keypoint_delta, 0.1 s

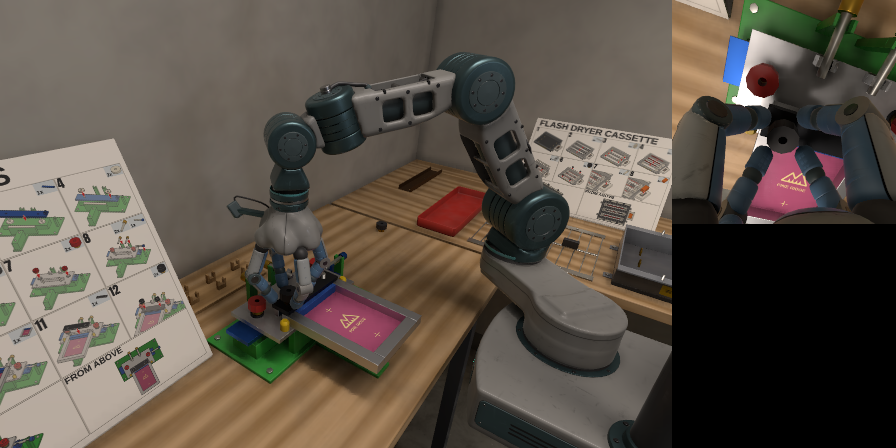R -59 427 603, 0 100 0, 88 0 47, 41, tips 0 -30 157, 31 0 158, 0 30 157, -30 0 157. Base. Camera 551, 2 44 90, 100 -5 0

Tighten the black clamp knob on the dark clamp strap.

R500498500506500483494500516t500499500i501500500m500500500r500500500 B500500500
